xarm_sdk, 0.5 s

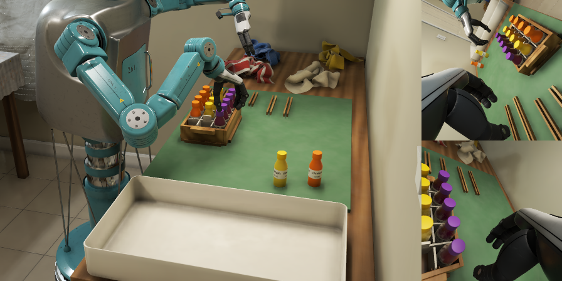R 469 -72 951, -3 2 -100, 75 66 -1, 42, tips 15 18 124, 21 75 125, 4 75 125. L 460 332 1004, 37 1 -93, -20 98 -7, 42, tips 15 -18 125, 21 -76 125, 4 -75 125. Base. Camera 764 -1460 1560, -22 86 -46, 97 25 0
right.set_servo_cartesian([469.3, -72.3, 950.9, -179.6, -1.7, 131.2])
right.set_gripper_position(375)
right.move_thumb(14.9, 17.8, 124.5)
right.move_index(21.1, 75.3, 125.2)
right.move_middle(3.6, 75.1, 125.2)
left.set_servo_cartesian([460.4, 331.6, 1003.9, -175.9, 21.5, -166.8])
left.set_gripper_position(376)
left.move_thumb(14.8, -18.1, 124.6)
left.move_index(20.8, -75.6, 125.5)
left.move_middle(4.5, -75.5, 125.5)
base.move(0.0, 0.0, 0.0)

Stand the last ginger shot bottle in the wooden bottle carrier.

right.set_servo_cartesian([557.4, -157.2, 952.4, -179.9, -0.8, 134.3])
right.set_gripper_position(378)
right.move_thumb(15.0, 17.9, 124.1)
right.move_index(21.1, 75.6, 125.0)
right.move_middle(3.7, 75.2, 125.1)
left.set_servo_cartesian([460.4, 331.6, 1003.8, -176.0, 21.5, -166.8])
left.set_gripper_position(375)
left.move_thumb(14.8, -18.2, 124.7)
left.move_index(20.8, -75.6, 126.0)
base.move(0.0, -0.1, 0.0)
